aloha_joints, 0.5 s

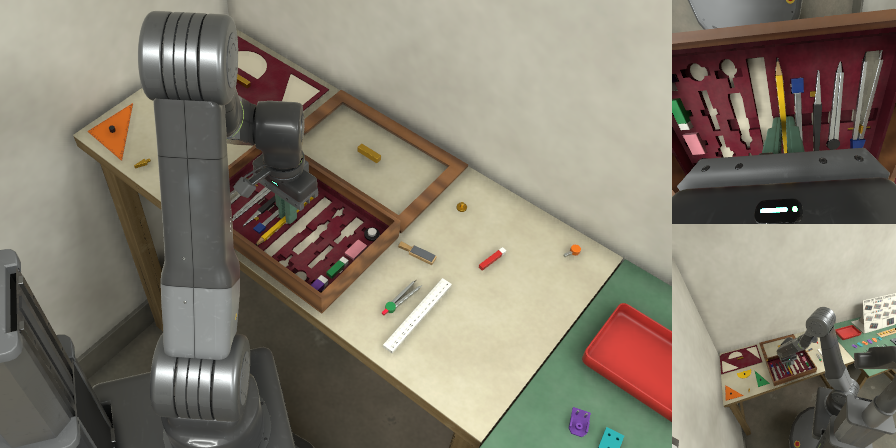R joints -71 35 104 0 41 -144, 252 361 24, 0 0 -100, -57 82 0, 7. Torso joints 370. Base. Camera 109 -518 1148, 16 59 -79, 97 -25 0
[-1.242, 0.606, 1.821, -0.003, 0.715, -2.506, 0.06, 0.370, 0.000, 0.000, 0.000]

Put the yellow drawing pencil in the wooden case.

[-1.242, 0.606, 1.822, -0.002, 0.716, -2.507, 0.20, 0.370, 0.000, 0.000, 0.000]
